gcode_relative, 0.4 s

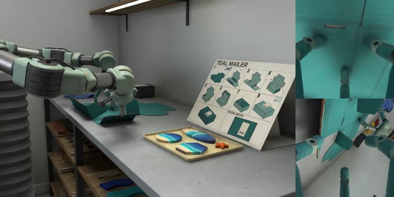R 546 -248 97, 31 81 -49, 16 46 87, 78, tips 0 -48 146, 40 23 146, -40 23 147. L 602 72 17, 0 0 -100, 83 56 -1, 76, tips 0 47 147, 40 -23 146, -39 -23 146. Base. Camera 84 -1383 330, 45 88 -18, 89 -46 0

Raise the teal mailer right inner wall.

T1 G91 G1 X0.2 Y10.2 Z7.2 A0.0 B0.0 C0.0 S73.7
T1 M100 (thumb) 0.0 1.9 -0.2
T2 G91 G1 X0.1 Y0.6 Z-0.1 A0.0 B0.0 C0.0 S73.3
